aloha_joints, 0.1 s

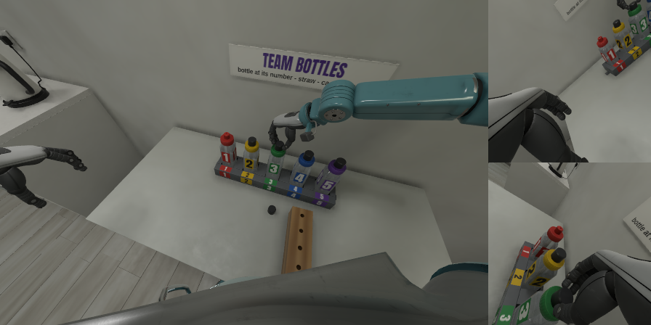R joints 107 57 -114 115 68 -42 38, 493 -202 227, 0 0 -100, 86 52 0, 27, tips 15 26 125, 22 68 126, 4 68 126. L joints 110 96 -100 125 89 -57 5, 398 373 293, 0 0 -100, -90 43 0, 85, tips 15 3 124, 21 -97 125, 4 -97 125. Torso joints 351. Base. Camera 128 -13 620, 61 -11 -79, -18 -98 0
[1.924, 1.669, -1.750, 2.180, 1.548, -1.003, 0.081, 0.88, 0.015, 0.003, 0.124, 0.021, -0.097, 0.125, 0.004, -0.097, 0.125, 1.870, 0.987, -1.991, 2.000, 1.183, -0.741, 0.662, 0.28, 0.015, 0.026, 0.125, 0.022, 0.068, 0.126, 0.004, 0.068, 0.126, 0.351, 0.000, 0.000, 0.000]

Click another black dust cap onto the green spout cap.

[1.919, 1.668, -1.756, 2.179, 1.543, -0.996, 0.082, 0.88, 0.015, 0.003, 0.125, 0.021, -0.097, 0.125, 0.004, -0.097, 0.125, 1.949, 1.007, -1.987, 2.033, 1.277, -0.773, 0.612, 0.37, 0.015, 0.020, 0.125, 0.022, 0.073, 0.126, 0.004, 0.073, 0.126, 0.353, 0.000, 0.000, 0.000]
